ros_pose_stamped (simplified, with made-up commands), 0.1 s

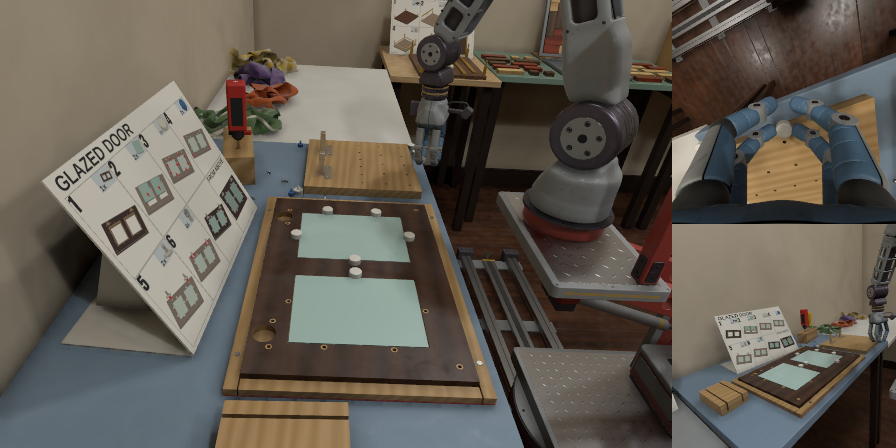R 545 -235 874, -6 1 -100, 36 93 -2, 12, tips 19 -14 147, 18 14 146, -18 16 147, -18 -17 148. Base. Camera 800 875 1356, -3 -85 -53, -100 0 5
pose: {position: {x: 0.5448, y: -0.2350, z: 0.8744}, orientation: {x: -0.181, y: -0.983, z: 0.003, w: 0.030}}
gripper: {position: 0.0121}
thumb: {thumb_x: 0.0186, thumb_y: -0.0142, thumb_z: 0.1468}
index: {index_x: 0.0184, index_y: 0.0139, index_z: 0.1462}
middle: {middle_x: -0.0184, middle_y: 0.0162, middle_z: 0.1475}
ring: {ring_x: -0.0184, ring_y: -0.0167, ring_z: 0.1476}
base: {forward: 0.0000, left: 0.0000, turn_left: 0.000}

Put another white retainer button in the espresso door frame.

pose: {position: {x: 0.5517, y: -0.1795, z: 0.8819}, orientation: {x: -0.157, y: -0.987, z: -0.003, w: 0.037}}
thumb: {thumb_x: 0.0186, thumb_y: -0.0148, thumb_z: 0.1469}
index: {index_x: 0.0184, index_y: 0.0142, index_z: 0.1463}
middle: {middle_x: -0.0184, middle_y: 0.0097, middle_z: 0.1450}
ring: {ring_x: -0.0184, ring_y: -0.0093, ring_z: 0.1446}
